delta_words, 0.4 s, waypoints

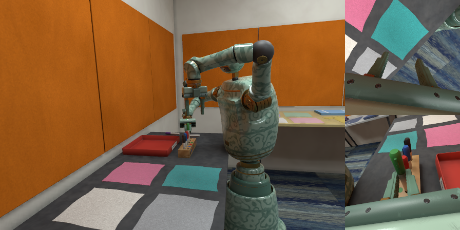R 87 367 1472, -5 38 -93, -100 0 5, 16. L 98 174 1054, 0 100 2, 98 -1 17, 60. Base. Camera 493, -1 17 99, 100 5 0

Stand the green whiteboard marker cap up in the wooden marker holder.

R down 10 away 1 tipaway 0 close 16 L right 1 tipaway 0 B500500500
